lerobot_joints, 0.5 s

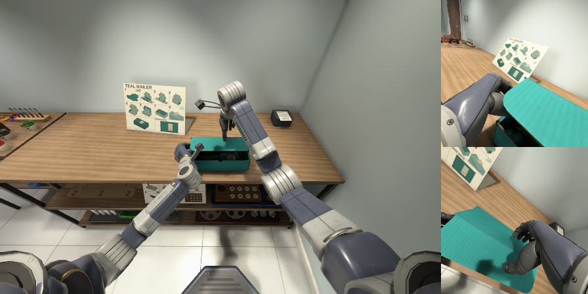R joints -9 66 -25 64 10 -98 29, 625 -17 221, -12 0 -99, 99 -1 -12, 66, tips 15 6 124, 21 87 125, 4 87 125, -13 87 122, -27 89 109. L joints 33 29 -70 92 -36 -64 124, 626 141 126, 78 -27 -57, -47 -85 -24, 1, tips 17 -40 124, 21 -58 126, 4 -53 123, -12 -54 121, -28 -52 109. Torso joints 576. Base. Head 0 45. Camera 116 1 640, 71 0 -70, 0 -100 0
{"right_j1.pos": -8.6, "right_j2.pos": 65.7, "right_j3.pos": -24.6, "right_j4.pos": 64.0, "right_j5.pos": 10.1, "right_j6.pos": -98.3, "right_j7.pos": 29.4, "right_grip.pos": 68, "right_thumb_x.pos": 15.2, "right_thumb_y.pos": 6.5, "right_thumb_z.pos": 124.5, "right_index_x.pos": 21.2, "right_index_y.pos": 86.8, "right_index_z.pos": 125.2, "right_middle_x.pos": 4.4, "right_middle_y.pos": 87.3, "right_middle_z.pos": 125.3, "right_ring_x.pos": -12.8, "right_ring_y.pos": 87.2, "right_ring_z.pos": 122.0, "right_little_x.pos": -27.1, "right_little_y.pos": 89.1, "right_little_z.pos": 109.2, "left_j1.pos": 32.9, "left_j2.pos": 28.8, "left_j3.pos": -69.7, "left_j4.pos": 91.7, "left_j5.pos": -36.4, "left_j6.pos": -64.1, "left_j7.pos": 123.6, "left_grip.pos": 1, "left_thumb_x.pos": 16.7, "left_thumb_y.pos": -39.8, "left_thumb_z.pos": 124.4, "left_index_x.pos": 21.5, "left_index_y.pos": -57.7, "left_index_z.pos": 125.9, "left_middle_x.pos": 4.3, "left_middle_y.pos": -53.4, "left_middle_z.pos": 123.5, "left_ring_x.pos": -12.4, "left_ring_y.pos": -54.1, "left_ring_z.pos": 121.1, "left_little_x.pos": -27.7, "left_little_y.pos": -52.5, "left_little_z.pos": 109.3, "t1.pos": 576.3, "forward.pos": 0.0, "left.pos": 0.0, "turn_left.pos": 0.0, "pan.pos": 0.0, "tilt.pos": 44.6}

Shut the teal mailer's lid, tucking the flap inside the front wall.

{"right_j1.pos": -7.6, "right_j2.pos": 62.4, "right_j3.pos": -26.5, "right_j4.pos": 64.4, "right_j5.pos": 10.7, "right_j6.pos": -96.0, "right_j7.pos": 30.5, "right_grip.pos": 64, "right_thumb_x.pos": 15.3, "right_thumb_y.pos": 8.1, "right_thumb_z.pos": 124.5, "right_index_x.pos": 21.2, "right_index_y.pos": 85.4, "right_index_z.pos": 125.2, "right_middle_x.pos": 4.4, "right_middle_y.pos": 84.6, "right_middle_z.pos": 125.3, "right_ring_x.pos": -12.8, "right_ring_y.pos": 85.2, "right_ring_z.pos": 122.0, "right_little_x.pos": -27.2, "right_little_y.pos": 87.2, "right_little_z.pos": 109.2, "left_j1.pos": 33.1, "left_j2.pos": 28.7, "left_j3.pos": -69.8, "left_j4.pos": 91.5, "left_j5.pos": -36.3, "left_j6.pos": -63.7, "left_j7.pos": 123.4, "left_grip.pos": 6, "left_thumb_x.pos": 16.9, "left_thumb_y.pos": -36.5, "left_thumb_z.pos": 124.4, "left_index_x.pos": 21.4, "left_index_y.pos": -60.8, "left_index_z.pos": 126.1, "left_middle_x.pos": 4.3, "left_middle_y.pos": -57.0, "left_middle_z.pos": 123.5, "left_ring_x.pos": -12.4, "left_ring_y.pos": -57.5, "left_ring_z.pos": 121.1, "left_little_x.pos": -27.7, "left_little_y.pos": -56.0, "left_little_z.pos": 109.3, "t1.pos": 576.0, "forward.pos": 0.1, "left.pos": 0.1, "turn_left.pos": 0.0, "pan.pos": 0.1, "tilt.pos": 44.6}
